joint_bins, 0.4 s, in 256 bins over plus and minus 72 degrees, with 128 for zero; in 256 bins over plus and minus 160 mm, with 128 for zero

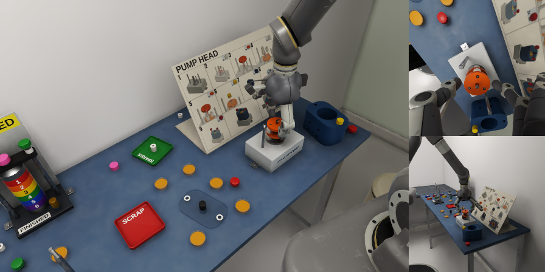R joints 17 29 9 116 -18 40 0, 542 -85 130, 3 -1 -100, 97 -23 3, 67, tips 0 -46 176, 30 124 158, 0 44 178, -30 124 157. Torso joints 857. Base. Camera -13 329 703, 70 -23 -68, -37 -92 -7

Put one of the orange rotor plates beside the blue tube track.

128 129 128 128 128 128 128 70 128 134 126 128 126 129 128 117 126 128 126 130 128 128 128 128
